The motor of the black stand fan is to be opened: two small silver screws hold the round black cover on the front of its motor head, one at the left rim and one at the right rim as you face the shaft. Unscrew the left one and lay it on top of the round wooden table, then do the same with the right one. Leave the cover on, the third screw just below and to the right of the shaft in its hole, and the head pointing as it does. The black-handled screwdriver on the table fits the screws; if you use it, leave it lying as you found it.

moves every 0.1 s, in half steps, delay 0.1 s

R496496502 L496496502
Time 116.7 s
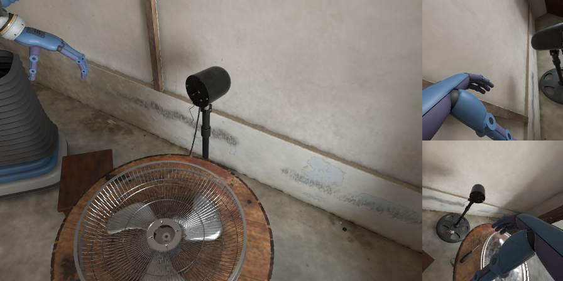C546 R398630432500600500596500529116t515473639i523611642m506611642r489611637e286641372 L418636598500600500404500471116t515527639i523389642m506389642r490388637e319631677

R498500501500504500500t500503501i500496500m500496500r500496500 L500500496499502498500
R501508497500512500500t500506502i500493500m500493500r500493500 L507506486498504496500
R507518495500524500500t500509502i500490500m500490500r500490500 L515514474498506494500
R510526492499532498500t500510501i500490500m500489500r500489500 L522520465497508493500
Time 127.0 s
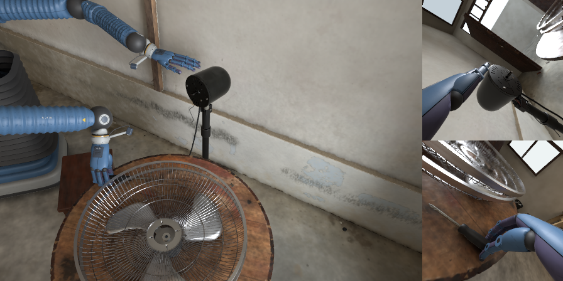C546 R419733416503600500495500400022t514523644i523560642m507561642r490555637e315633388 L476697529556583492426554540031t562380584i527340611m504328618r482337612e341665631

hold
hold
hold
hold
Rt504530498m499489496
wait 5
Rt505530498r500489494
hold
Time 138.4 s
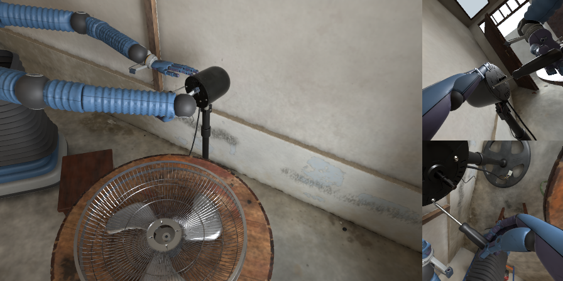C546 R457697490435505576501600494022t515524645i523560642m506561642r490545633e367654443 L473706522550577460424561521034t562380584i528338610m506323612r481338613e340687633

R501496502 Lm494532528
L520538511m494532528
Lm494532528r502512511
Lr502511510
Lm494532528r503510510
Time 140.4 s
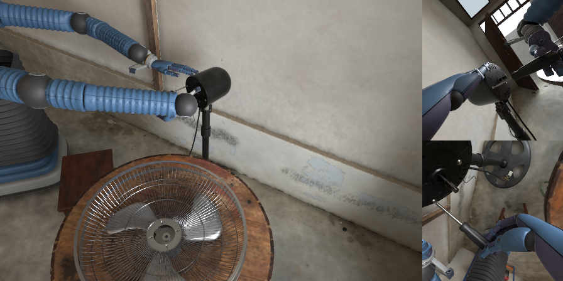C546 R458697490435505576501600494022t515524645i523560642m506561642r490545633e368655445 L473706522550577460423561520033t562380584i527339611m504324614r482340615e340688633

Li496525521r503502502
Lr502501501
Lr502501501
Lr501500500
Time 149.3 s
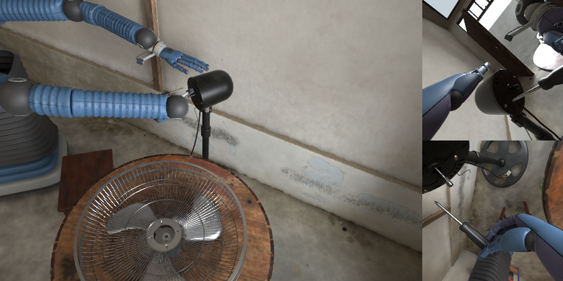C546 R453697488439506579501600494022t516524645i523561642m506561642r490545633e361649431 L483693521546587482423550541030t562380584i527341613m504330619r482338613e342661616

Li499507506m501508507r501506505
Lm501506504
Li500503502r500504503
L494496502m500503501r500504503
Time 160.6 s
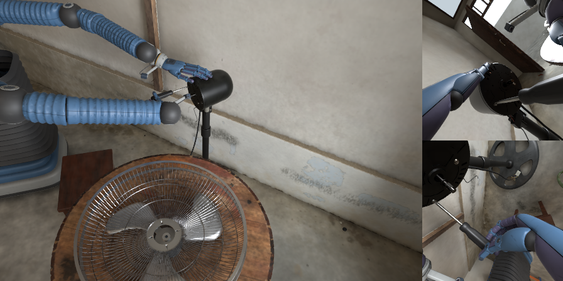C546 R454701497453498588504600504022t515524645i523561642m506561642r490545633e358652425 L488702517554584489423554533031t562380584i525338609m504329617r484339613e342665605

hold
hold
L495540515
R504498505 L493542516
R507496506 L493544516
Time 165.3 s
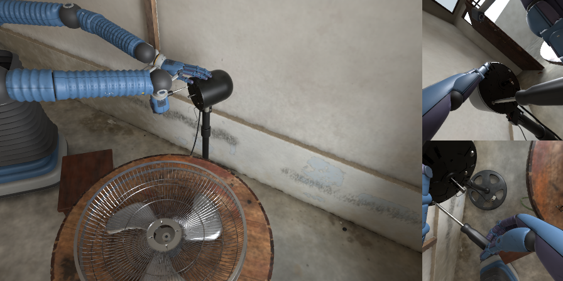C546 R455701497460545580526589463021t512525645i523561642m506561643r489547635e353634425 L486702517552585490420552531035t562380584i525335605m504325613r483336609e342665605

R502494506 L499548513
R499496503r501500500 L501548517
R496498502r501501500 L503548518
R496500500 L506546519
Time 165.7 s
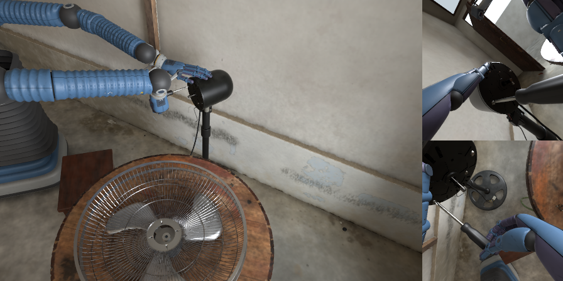C546 R454701498460545580526589463021t514525645i523561642m506561643r490546635e352633424 L487702517553584489421553531035t562380584i527335606m505326613r484336610e342666605

R493500499t504529497r500502500 L507546521
R495500498r499502501 L506544519
R498500496t503529497 L504544516
hold
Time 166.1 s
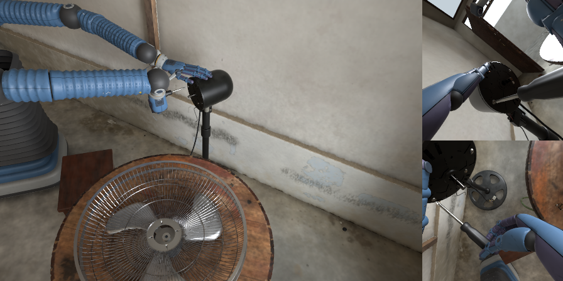C546 R453700497461545580527589463021t515525645i523561642m506561643r490548635e351633422 L488703518554583488423554534035t562380584i526335606m504326614r483336610e342666605

Rr500499500 L504542516
R500500500
R501500502 L506542519500484526500
hold
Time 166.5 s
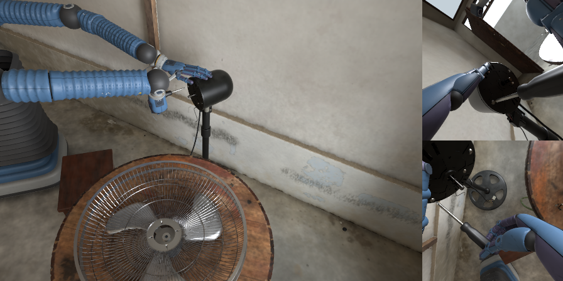C546 R453701497461545580527589463021t514525645i523561642m506561643r489547636e351633422 L488703518554583488424555535035t562380584i524335605m502326613r481336610e342666605

hold
L505540517
hold
R502500504
hold
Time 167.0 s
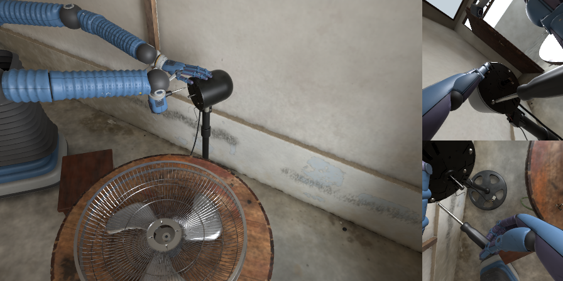C546 R453701497461545580527589463021t514525645i523561642m506561643r489547636e351634422 L488703517554583488424555534035t562380584i524335605m502326613r481336609e342667605

hold
hold
R500502500509500505500
R502504499520498511500
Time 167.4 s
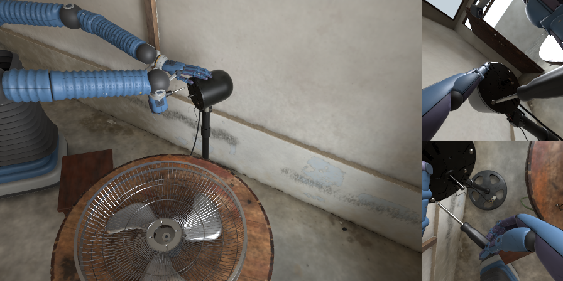C546 R453701497461545580527589463021t514525645i523561642m506561643r489547636e352634422 L488703517554583488424555534035t562380584i524335605m502326613r481336609e342667605

R504508498526498515500
R504506498526498515500
R502504499526498515500
R500504500526498515500
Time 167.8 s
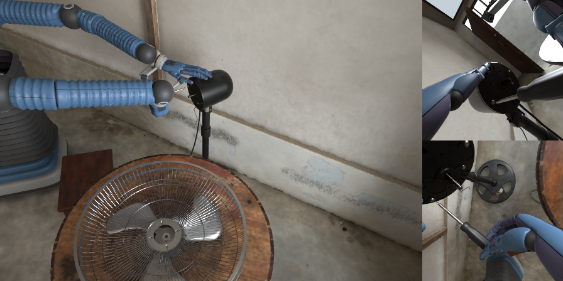C546 R453701497456528585518596478021t514525645i523561642m506561643r489547636e354641423 L488703518554583488424555534035t562380584i524335605m502326613r481336609e342667605

R500506500525498513500
R502508499525500513500
R503506501526500515500
R501506502526498515500e518560512
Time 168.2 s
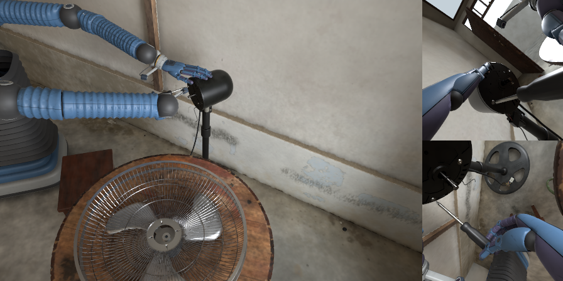C546 R453701497453507588508600496021t514525645i523561642m506561643r489547636e356649424 L488703517554583488424555534035t562380584i524335605m502326613r481336610e342667605

R500506504525498513500e516572507
R498506501520498511500e510568502
hold
R500498500503500503500
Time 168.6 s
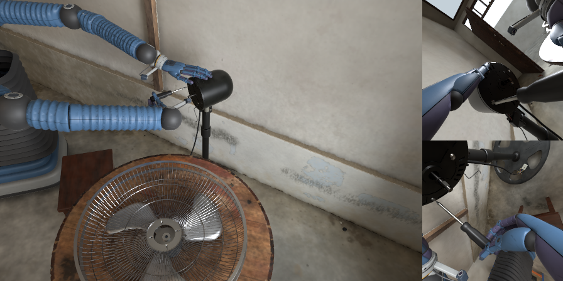C546 R453701497452487587498599514021t514525645i523561642m506561643r489547636e358661424 L488703517554583488424555534035t562380584i523334605m502326613r481336609e343667606

hold
hold
hold
R501498502497500497500
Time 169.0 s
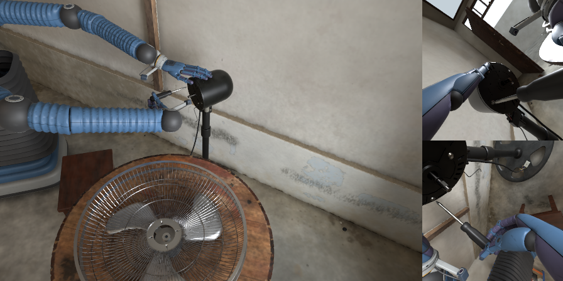C546 R453701497453485587497599515021t514525645i523561642m506561643r489547636e358662424 L488703517554583488424555534035t562380584i523334605m502326613r481336609e343667606

R503496501491500495500
R503494501489502494500
R503496503490502496500
hold
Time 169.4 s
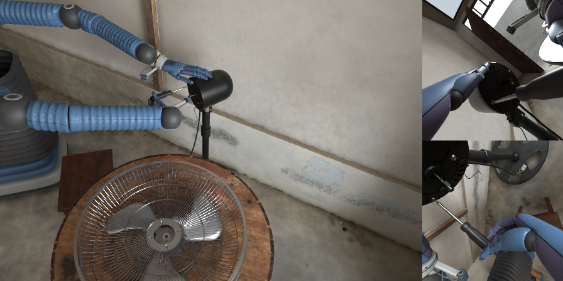C546 R453701497453491588500599510021t514525645i523561642m506561643r489547636e358659424 L488703517554583488424555534035t562380584i523334605m502326613r481336609e343667606

R501500502497500499500
hold
hold
R499500503
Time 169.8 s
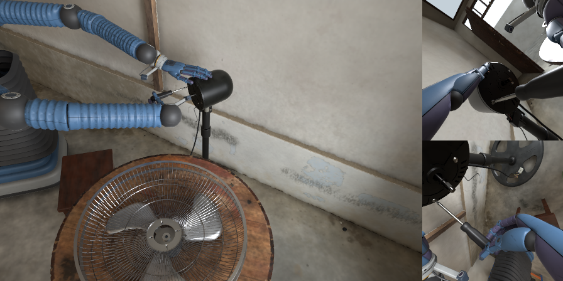C546 R454701497453494588501600508021t514525645i523561642m506561643r489547636e358658424 L488703517554583488424555534035t562380584i524334605m502326613r481336609e343667606

hold
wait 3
R502500504
R500498504
R500498504
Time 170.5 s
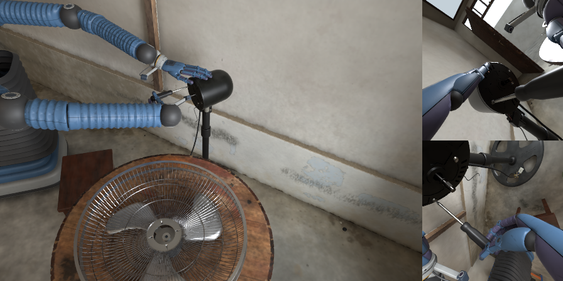C546 R454701497453494588501600508021t514525645i523561642m506561643r489547636e358658424 L488703517554583488424555534035t562380584i524334605m502326613r481336609e343667606

R501500502
hold
R503500503
hold
hold
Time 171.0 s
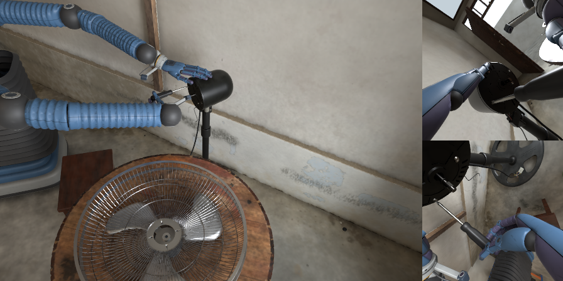C546 R454701497453494588501600508021t514525645i523561642m506561643r489547636e358658424 L488703517554583488424555534035t562380584i524334605m502326613r481336609e343667606

R501500502
R503500503
hold
hold
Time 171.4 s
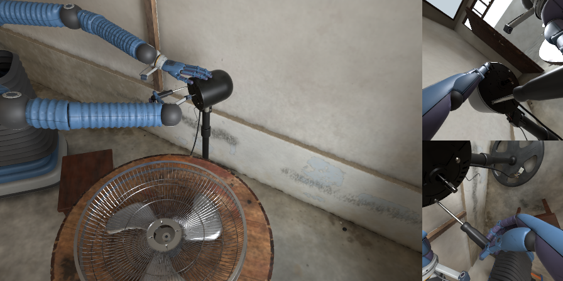C546 R454700498453494588501600508021t514525645i523561642m506561643r489547636e358658424 L488703517554583488424555534035t562380584i524334605m502326613r481336609e343667606

R503498503
hold
R501500502 L499500503500500500500
hold
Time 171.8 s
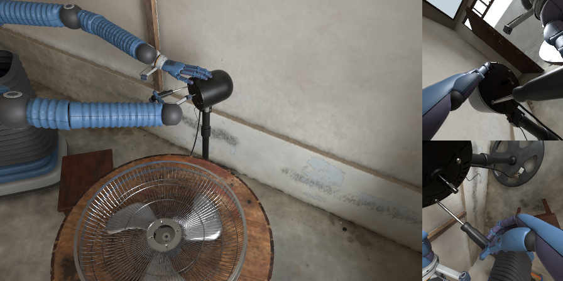C546 R454700498453494588501600508021t514525645i523561642m506561643r489547636e358658425 L488703517554583488424555534035t562380584i524335605m502326613r481336609e343667605

R499496503
hold
Rr501498499
R497500503 L492524508m498511508
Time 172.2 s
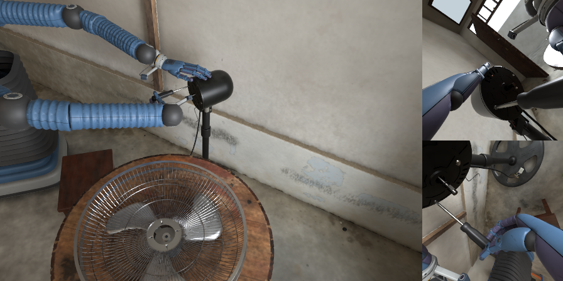C546 R455700498453494588501600508021t514525645i523561642m506561643r489547636e358658424 L489700516559579486427560534023t562380584i526346618m503338626r482348622e343667608

Rt503529497r501498498 Lm498511509
Lm498512509
R501500502r499499499 L494530507
L492534508m498512509
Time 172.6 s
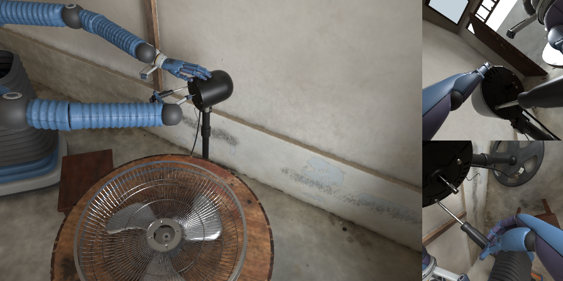C546 R454700498453494588501600508021t514525644i523561642m506561643r490546635e358658424 L489700517558580486427559535024t562380584i526346618m503338626r482348622e343667608

R502500504 L492540508e498512475
Rr500501501 L492542508
R502500506r501502502 L492544508
R504502505 L492548508
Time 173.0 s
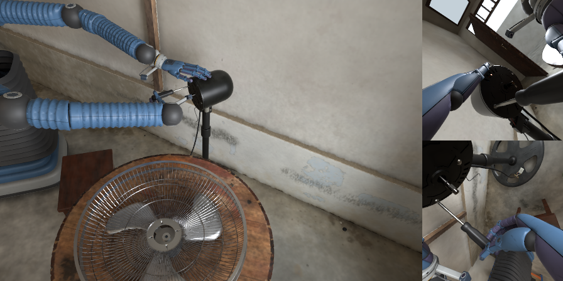C546 R455700498453494588501600508021t514525644i523561642m506561643r489546635e358658424 L488701517559580486427559535026t562380584i525343615m502335623r481346620e343667608

R504500505r501502502 L492548506
Rr501501501 L492550506
R504498505r500501501 L492548506
hold
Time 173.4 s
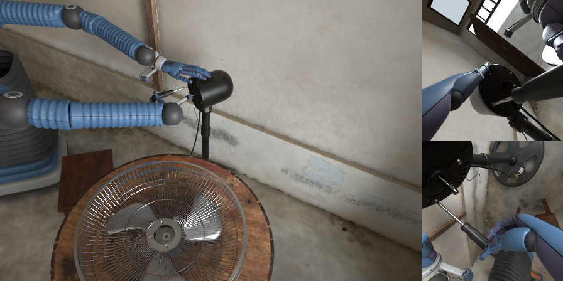C546 R455700498453494588501600507021t513525644i523561642m506561643r490547636e358658425 L488702517560579486428560534030t562380584i524340611m502331620r480342616e343669608

hold
hold
hold
L492542508
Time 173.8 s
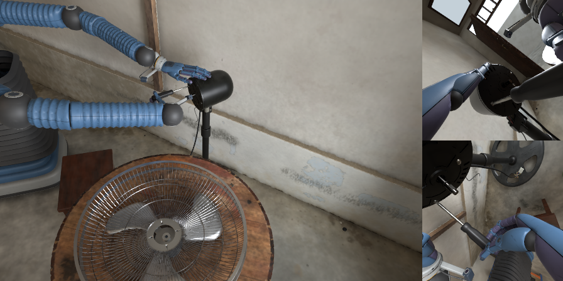C546 R455701498453494588501600507021t513525644i523561642m506561643r490547636e359658425 L488703517560579486428561534030t562380584i524339610m502331619r480341615e343669608

R506496504
R507496506 L490544508
L491546510
R508496508
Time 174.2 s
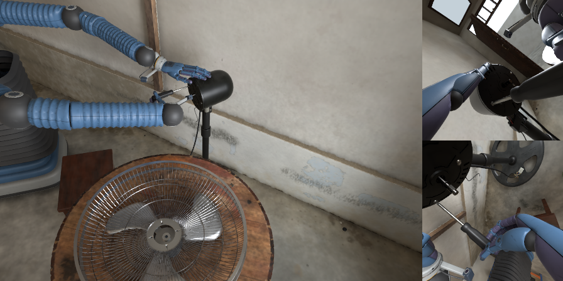C546 R455701498453494588501600507021t513525644i523561642m506561643r490547636e359658425 L488703517560579486428561534031t562380584i525338610m502330618r480341615e343669609

L489546509e499524481
R508496508r500499499 L489548509e499530481
R509496507r500499498 Le499528481
Rr500498497 L489548509
